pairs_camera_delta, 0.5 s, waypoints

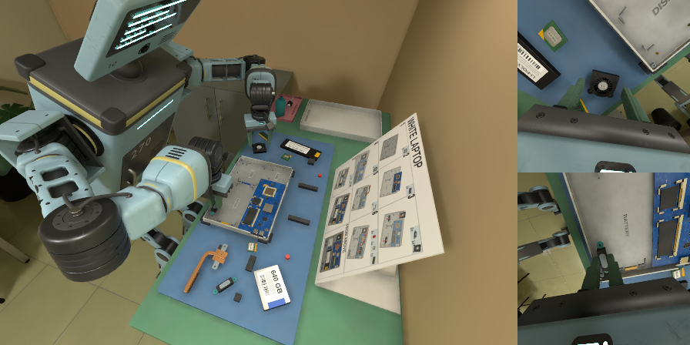R -134 96 756, 0 71 71, 94 24 -23, 14. L 4 -120 962, -1 68 73, -99 11 -12, 66. Base. Camera 646, 1 -71 -71

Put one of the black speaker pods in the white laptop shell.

R: position x=-1 y=+4 z=+4 grip=-7 | L: position x=+0 y=+0 z=+0 rotation rx=+0.0 ry=+0.1 rz=+0.1 | base forward=+0 left=+0 turn_left=+0.0
